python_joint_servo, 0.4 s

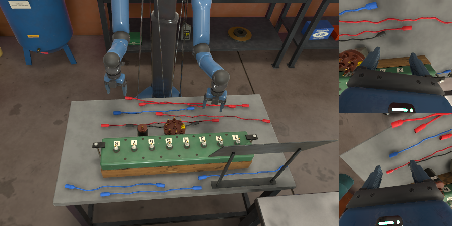R joints -10 16 99 0 -115 8, 513 -141 981, 0 0 -100, -4 100 0, 77. L joints 21 20 94 0 -114 -22, 512 382 982, 0 1 -100, 2 100 1, 80. Torso joints 777. Base. Camera 1406 258 2038, -61 -7 -79, -18 98 5
right.servo_j([-0.171, 0.281, 1.732, 0.000, -2.009, 0.135])
right.gripper.move(0.077)
left.servo_j([0.363, 0.344, 1.641, -0.009, -1.985, -0.388])
left.gripper.move(0.080)
torso.move(0.777)
base.move(0.000, 0.000, 0.000)

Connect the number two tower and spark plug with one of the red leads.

right.servo_j([-0.165, 0.364, 1.496, -0.026, -1.918, -0.258])
right.gripper.move(0.036)
left.servo_j([0.344, 0.341, 1.525, -0.091, -1.891, -0.640])
left.gripper.move(0.036)
